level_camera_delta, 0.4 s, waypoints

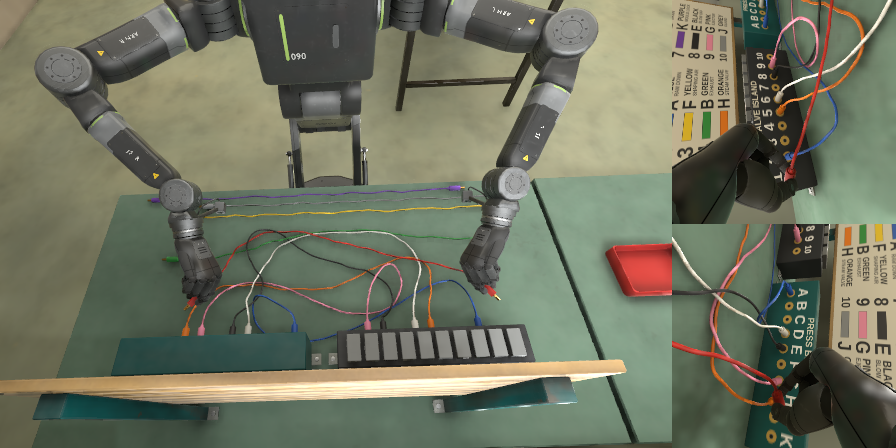R -329 718 235, -43 70 -58, 80 -1 -60, 2, tips 15 35 124, 16 58 125, 7 45 62, -10 43 56, -22 42 51. L 306 719 253, 37 70 -61, 85 1 53, 1, tips 16 -35 124, 16 -57 126, 7 -45 62, -10 -43 56, -22 -42 51. Base. Camera 809, -3 87 50, 100 3 0

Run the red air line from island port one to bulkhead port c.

R569502481500465500498t502512496i502489496m500500500r500501500l501499501 L505501478500528501499t499490497i502511496m500501501r500500500l501501501 B500500500
